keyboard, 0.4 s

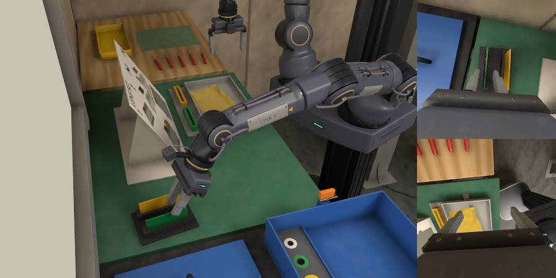R 63 641 1408, 0 100 0, 96 0 28, 110. L -92 705 660, -46 87 -20, -40 0 92, 30. Base. Camera 783, -1 61 79, 100 1 0

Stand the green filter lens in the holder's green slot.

L> a4 f26 s3 x30
